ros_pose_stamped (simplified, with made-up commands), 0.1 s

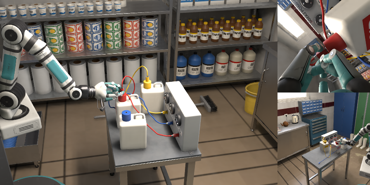R 588 -213 217, 97 -16 -17, 17 99 1, 11, tips 0 -15 148, -15 4 116, 3 12 149, -9 11 147, 21 8 90. Base. Camera -87 -1579 1071, 43 75 -49, 86 -50 -1
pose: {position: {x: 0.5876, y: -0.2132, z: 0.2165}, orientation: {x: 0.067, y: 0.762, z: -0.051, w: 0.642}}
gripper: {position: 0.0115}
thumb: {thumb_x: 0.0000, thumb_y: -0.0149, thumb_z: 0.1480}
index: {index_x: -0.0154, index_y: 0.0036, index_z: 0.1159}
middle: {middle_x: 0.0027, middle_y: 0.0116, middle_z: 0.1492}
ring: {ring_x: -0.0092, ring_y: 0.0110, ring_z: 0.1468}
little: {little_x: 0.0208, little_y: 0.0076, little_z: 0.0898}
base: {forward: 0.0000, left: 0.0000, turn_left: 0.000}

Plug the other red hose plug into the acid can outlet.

pose: {position: {x: 0.5868, y: -0.2128, z: 0.2134}, orientation: {x: 0.067, y: 0.767, z: -0.048, w: 0.636}}
gripper: {position: 0.0000}
thumb: {thumb_x: 0.0000, thumb_y: 0.0049, thumb_z: 0.1361}
index: {index_x: -0.0176, index_y: 0.0063, index_z: 0.1121}
middle: {middle_x: -0.0002, middle_y: -0.0024, middle_z: 0.1423}
ring: {ring_x: 0.0013, ring_y: -0.0024, ring_z: 0.1380}
little: {little_x: 0.0199, little_y: 0.0067, little_z: 0.0932}
base: {forward: 0.0000, left: 0.0001, turn_left: 0.000}
